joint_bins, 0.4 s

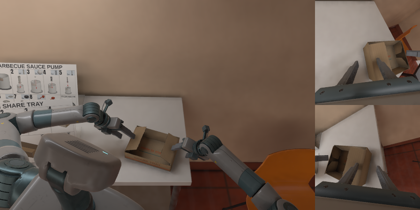R joints 56 45 -72 112 -116 59 58, 605 -119 70, 28 47 -84, 14 -88 -45, 70. L joints 48 50 -63 118 -121 62 66, 585 158 70, 34 -43 -84, -1 -89 46, 70. Torso joints 824. Camera -116 -219 1165, 64 21 -74, 36 -93 5

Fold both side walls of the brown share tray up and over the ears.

127 122 128 131 119 132 137 31 129 121 127 129 123 135 135 33 128
